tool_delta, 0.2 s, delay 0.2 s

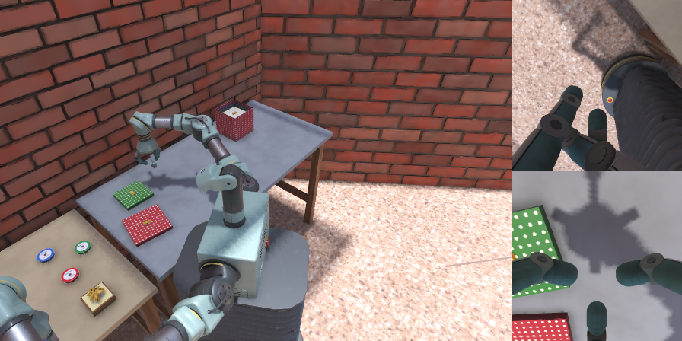R -510 999 1245, 1 100 0, 100 -1 7, 36, tips 0 -26 133, 23 13 132, -23 13 133. L -515 850 334, 0 100 0, -56 0 83, 32, tips 0 -34 130, 16 -14 157, -15 -7 155. Base. Camera 1936, 0 64 77, 100 1 0

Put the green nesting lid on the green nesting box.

R432432546501501435501t500500500i500500500m500500500 L501500500500500500501t500500500i500500500m500500500 B500500500
